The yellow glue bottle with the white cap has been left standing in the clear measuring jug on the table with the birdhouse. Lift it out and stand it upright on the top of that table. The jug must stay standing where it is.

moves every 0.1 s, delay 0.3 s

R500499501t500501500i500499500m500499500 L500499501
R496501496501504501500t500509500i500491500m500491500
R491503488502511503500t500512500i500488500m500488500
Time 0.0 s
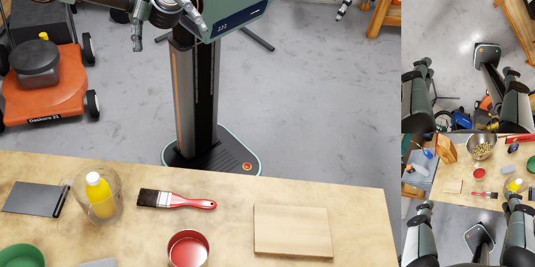C551 R485630419526575439404524490126t500425646i512574647m488574647e403625472 L626681523500600500421500439126t500575645i512426647m488426647e620606600

R486505481504517504500t500511499i500489499m500489499
R482507475505522506500t500508499i500490499m500490499 L500500500
R481511472504525506500t500506500i500489500m500489500
R480514470504527507500t500506500i500488500m500488500
R481517470503527507500t500506500i500495500m500495500
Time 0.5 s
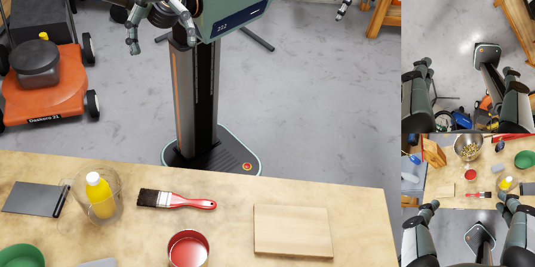C551 R479633412508579439403519512102t500439645i512559647m488559647e407617473 L626681523500600500421500439126t500575645i512426647m488426647e621607601

R481520470503527508500t500507500i500495500m500495500
R482524471502527507500t500508500i500496500m500496500
R482527470502528507500t500498500i500498500m500498500
R482530471501527506500t500507500i500491500m500491500
R481534473500528506500t500502500i500498500m500498500
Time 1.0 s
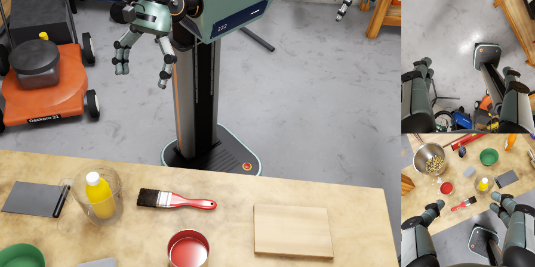C551 R470641398473582449416506554083t500448646i512548647m488548647e415607466 L626681523500600500421500439126t500575645i512426647m488426647e621607600

R480537475499528505500t500505500
R478540477498528505500t500507500i500496500m500496500
R476541480498528504500t500501500i500502500m500502500
R475542484498527504500i500502500m500502500
R475540489498525503500t500498500
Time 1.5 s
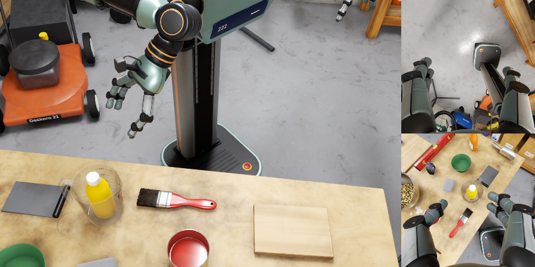C551 R459659383444578472452498588073t500453646i512544647m488544647e425605446 L626681523500600500421500439126t500575645i512426647m488426647e621607600

R477536493498522502500
R480530496498518501500
R483525498499515501500
R487519500499512500500
R491514500499509500500
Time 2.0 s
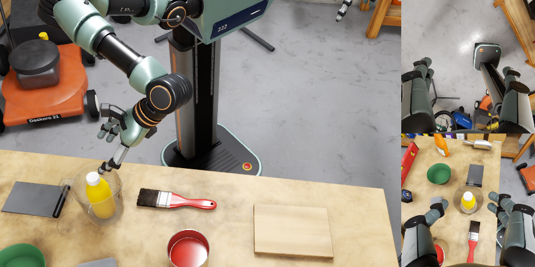C551 R447680377433574498496499600073t500454646i512545647m488545647e429617432 L626681522500600500421500439126t500575645i512426647m488426647e621607601

R494508501500505500500
hold
hold
R500499501
hold
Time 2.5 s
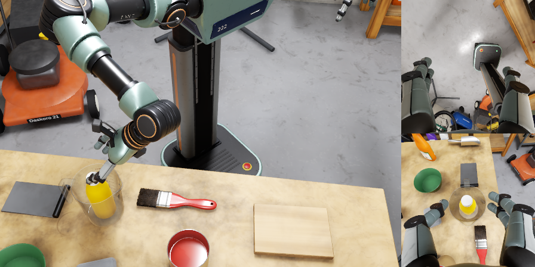C551 R442688376433574509513499599073t500454646i512545647m488545647e429623428 L626681523500600500421500439126t500575645i512426647m488426647e621607601

R499501501t500505500i500495500m500495500
R495507500
R491514499i500495500m500495500
R488521498t500505500i500495500m500495500
R489525499t500505500i500495500m500495500
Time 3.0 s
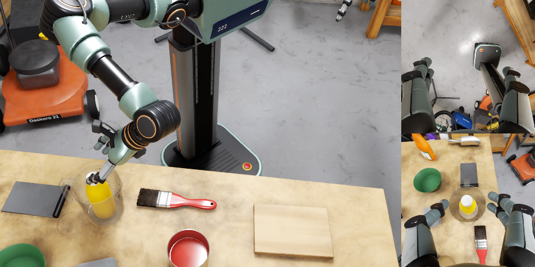C551 R441689376433574509512500599067t500457646i512542647m488542647e429624428 L626681523500600500421500439126t500575645i512426647m488426647e621607601

R492523500i500497500m500497500
R496518501t500512498i500490499m500490499
R499513502t500504500i500497500m500497500
R499507502499500500500t500498500i500501500m500501500
R499502501
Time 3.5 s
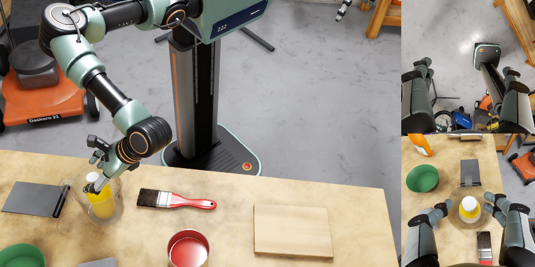C551 R437701375433574509513499599052t500465645i512535646m488535646e425633426 L626681522500600500421500439126t500575645i512426647m488426647e621607601

hold
hold
hold
hold
hold
R500498502
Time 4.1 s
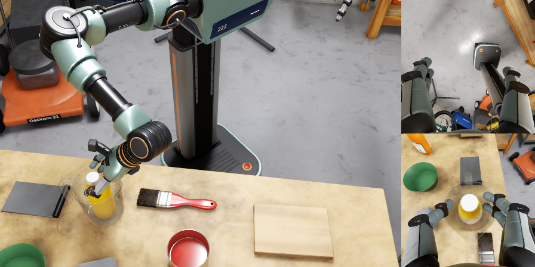C551 R436703375433574508513500599054t500464645i512535646m488535646e425634426 L626681523500600500421500439126t500575645i512426647m488426647e621607601

R500498503
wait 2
Rt500501500i500499500m500499500
Rt500509500i500491500m500491500
Rt500512500i500488500m500488500
Rt500512500i500488500m500488500
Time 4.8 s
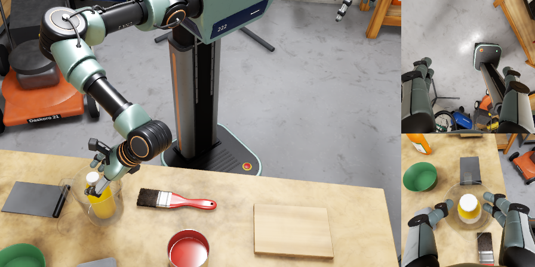C551 R437703376433574508513500599054t500464645i512535646m488535646e425635427 L626681523500600500421500439126t500575645i512426647m488426647e621607601

Rt500512500i500488500m500488500
Rt500503500i500499500m500499500
Rt500509497i500493498m500493498
Rt500521491i500485494m500484494
Rt500530484i500477490m500476490
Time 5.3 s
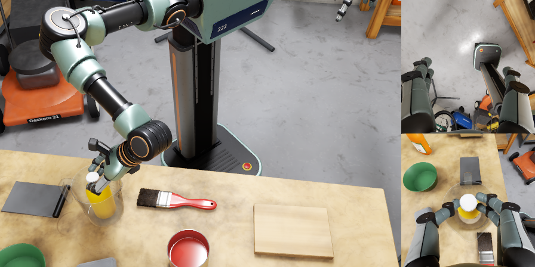C551 R437703376433574508513500599027t500478646i512522647m488523647e425635426 L626681523500600500421500439126t500575645i512426647m488426647e621607601

Rt500528485i500478491
Rt500529485i500477491m500475490
Rt500528486
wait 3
R499499502
hold
hold
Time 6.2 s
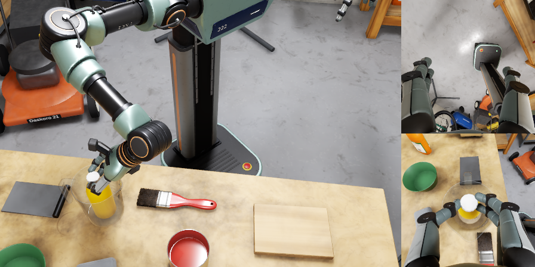C551 R437703375433574509513500599023t500481644i512520646m488521646e425635427 L626681523500600500421500439126t500575645i512426647m488426647e621607601

hold
R500497501 L499497501
R500491501e502489499 L499492501e500491499
R499483501e502481499 L500484502e502486500
R499475502e501477500 L500477502e500478500
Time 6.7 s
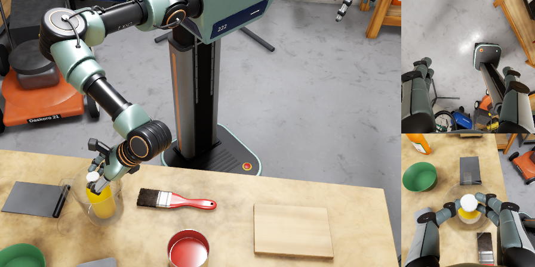C551 R437703376433574509513500599023t500481644i512520646m488521646e425635427 L626680523500600500421500439126t500575645i512426647m488426647e620606600

R500469503e500477501 L500473503e494471499
R500469502e500475501 L500472502e494471499
R500474502e501476500 L500476502e499476499
R500477502e501477499 L500479501e500478499
R500477502e501477499 L501480501e501479499
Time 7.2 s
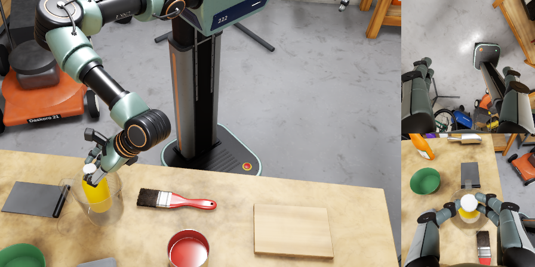C551 R436691375433574508513500599023t500481644i512520646m488521646e424625427 L626669523500600500421500439126t500575645i512426647m488426647e619594601

R500476501e501476499 L501478502e500478499
R500477502e501477499 L500479502e500479500
R500477502e501477499 L500479502e500479500
R499482502e502478499 L500483502e505484500
R499489502e503482498 L500490502e507491500
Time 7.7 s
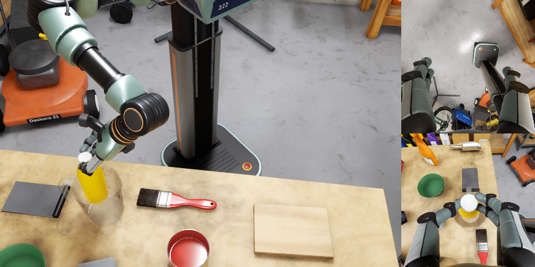C551 R437680375433574509513500599023t500481644i512520646m488521646e424614427 L626658522500600500421500439126t500575645i512426647m488426647e619583600

L500497502
hold
hold
R500497502
hold
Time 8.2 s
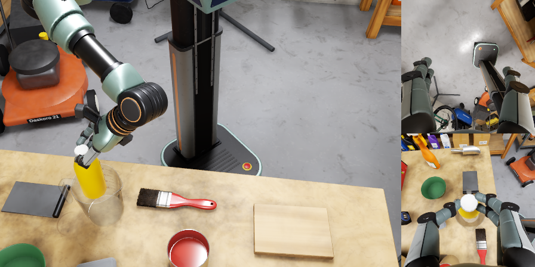C551 R436676375433574509513500599023t500481644i512520646m488521646e425607427 L626654522500600500421500439126t500575645i512426647m488426647e621579600

R500491502500499500500
R501482502500497500500
R504473500500494500500
R508468496500491500500
R514468490500487500500
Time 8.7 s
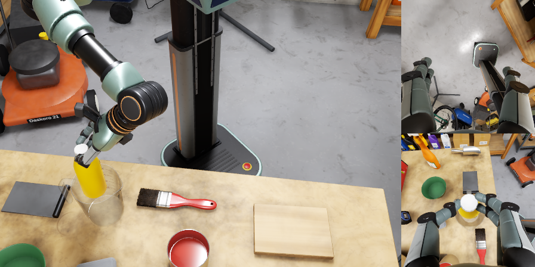C551 R436673375433574507511500599023t500481644i512520646m488521646e423609427 L626653522500600500421500439126t500575645i512426647m488426647e621579601

R521477485500484500500
R527487482501483500500
R528494481501482499500
R527497480500482499500
R526498480500482499500
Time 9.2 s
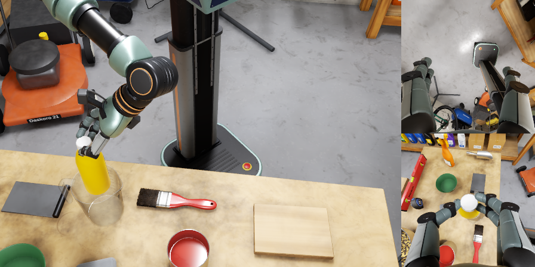C551 R445661368433574492487499599022t500481644i512520646m488521646e432592427 L626653523500600500421500439126t500575645i512426647m488426647e621579600

R526501479500482499500
R528505478500481499500
R527516479500482499500
R524529482500483499500
R516541488500484499500
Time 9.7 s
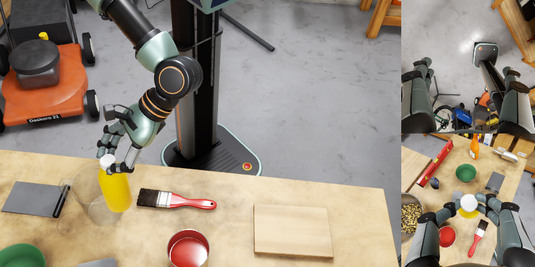C551 R459662356440575472456498590022t500481644i512520646m488521646e447581425 L626653522500600500421500439126t500575645i512426647m488426647e621579601

R507547495500485499500
R500549501500488499500
R498546503500491499500
R498539503500493500500
R500533502500494500500
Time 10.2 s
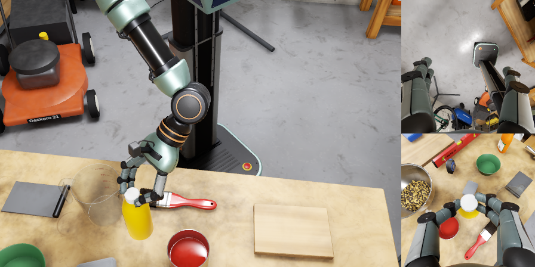C551 R467684350450575458434498575022t500481644i512520646m488521646e454587418 L626653522500600500421500439126t500575645i512426647m488426647e621579601

R501527502
R501520502499498500500
R500513502500498500500
R499507502
R499502502
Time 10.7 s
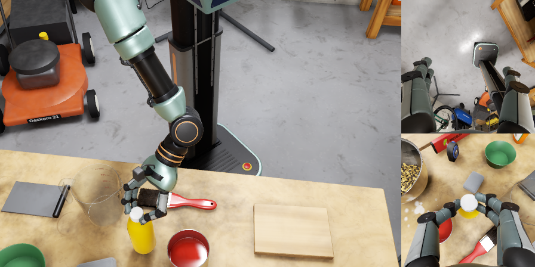C551 R467702350453575453427498569022t500481644i512520646m488521646e459595412 L626653522500600500421500439126t500575645i512426647m488426647e621579601

hold
Rt500527487i500475489
hold
Rt500526488i500475489m500479492
R499500501499500500500t500513495i500488496m500490497
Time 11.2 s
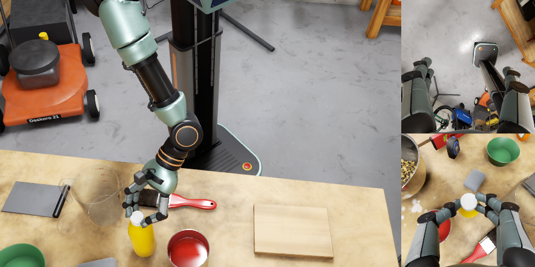C551 R467704350454576453427498568022t500481644i512521647m488519645e460596412 L626653523500600500421500439126t500575645i512426647m488426647e621579601

R499499501t500499500i500500501m500500501
R499498501t500498500i500502500m500501500
R500497501t500498500i500503500m500503500
R501492503t500497500i500503499m500504500
R504485505t500491500i500509499m500510500
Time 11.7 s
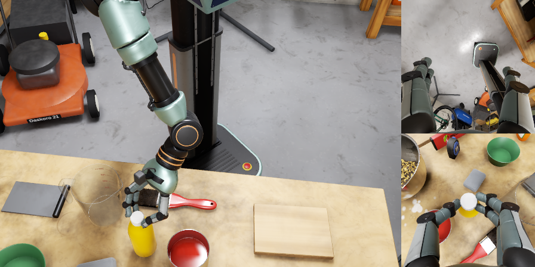C551 R467704350454575453427498568025t500479645i512522647m488520646e460596412 L626653523500600500421500439126t500575645i512426647m488426647e621579601

R507477509t500483501i500516500m500518501
R510470513t500477501i500522500m500524501
R512466515t500477501i500522500m500522501
R513467516t500485500
R512473514
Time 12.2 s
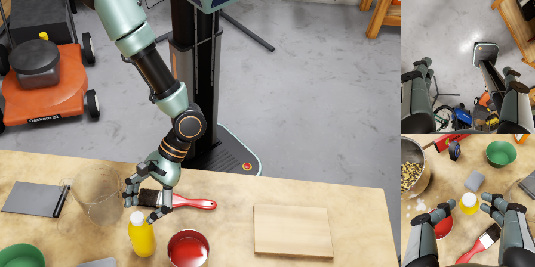C551 R470695353454575453427498568060t500461646i512539647m488538647e456591415 L626653522500600500421500439126t500575645i512426647m488426647e621579601

R509479510
R505487506
hold
hold
hold
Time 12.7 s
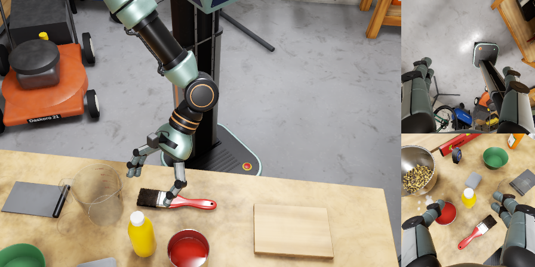C551 R475683359454575452427498568088t500447646i512553647m488552647e456584419 L626653523500600500421500439126t500575645i512426647m488426647e621579601

hold
hold
hold
hold
hold
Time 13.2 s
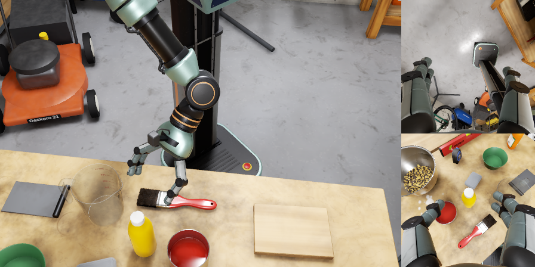C551 R475683359454575453427498568089t500447646i512553647m488552647e456583420 L626653523500600500421500439126t500575645i512426647m488426647e621579601

hold
hold
R499499501
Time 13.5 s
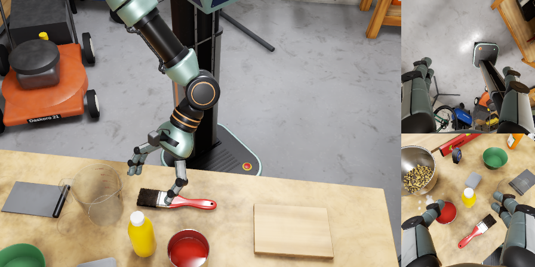C551 R475683359454575453427498568089t500447646i512553647m488552647e456583420 L626653523500600500421500439126t500575645i512426647m488426647e621579601

done
